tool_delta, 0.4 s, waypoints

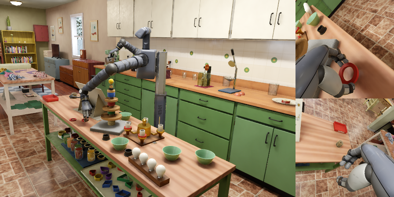R -372 221 2402, 0 100 0, -99 0 -12, 25, tips 15 27 125, 24 66 125, 6 67 125, -10 41 66, -22 39 59. L -477 618 1643, 0 100 0, -44 0 90, 49, tips 15 -15 124, 24 -78 125, 6 -78 125, -10 -42 56, -22 -42 51. Base. Camera 663, 1 26 97, 100 -3 0

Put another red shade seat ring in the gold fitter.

R500500500500500500499t500500500i500500500m500500500r500500500l500500500 L512393408500500451485t501483497i499510499m500509498r500500500l501501500 B500500500
